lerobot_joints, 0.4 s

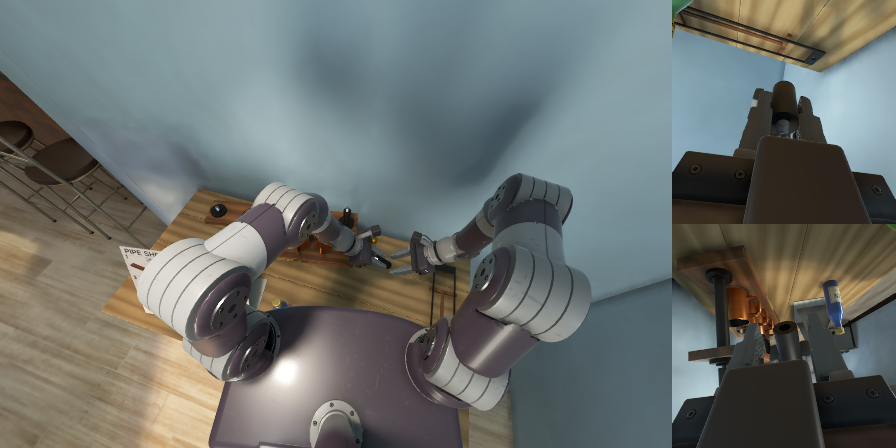R joints 22 27 57 86 60 48 11, 352 -154 233, 0 69 -72, -100 0 0, 46. L joints -25 12 82 65 92 41 31, 352 -106 249, 0 -72 -69, 100 1 -1, 26. Torso joints 891. Base. Camera 13 5 974, 54 5 -84, 9 -100 0
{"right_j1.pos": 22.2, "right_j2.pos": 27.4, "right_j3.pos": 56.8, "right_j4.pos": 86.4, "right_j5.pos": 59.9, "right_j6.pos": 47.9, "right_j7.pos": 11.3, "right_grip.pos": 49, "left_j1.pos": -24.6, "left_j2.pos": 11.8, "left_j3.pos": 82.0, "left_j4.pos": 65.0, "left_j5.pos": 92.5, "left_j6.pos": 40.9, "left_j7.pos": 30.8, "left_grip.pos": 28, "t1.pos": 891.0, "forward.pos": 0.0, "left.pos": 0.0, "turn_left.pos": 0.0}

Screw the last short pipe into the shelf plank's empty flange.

{"right_j1.pos": 25.7, "right_j2.pos": 25.1, "right_j3.pos": 54.0, "right_j4.pos": 88.6, "right_j5.pos": 54.4, "right_j6.pos": 50.2, "right_j7.pos": 14.3, "right_grip.pos": 49, "left_j1.pos": -12.8, "left_j2.pos": 4.8, "left_j3.pos": 76.4, "left_j4.pos": 79.8, "left_j5.pos": 81.1, "left_j6.pos": 38.5, "left_j7.pos": 42.2, "left_grip.pos": 14, "t1.pos": 891.1, "forward.pos": 0.1, "left.pos": 0.1, "turn_left.pos": 0.0}
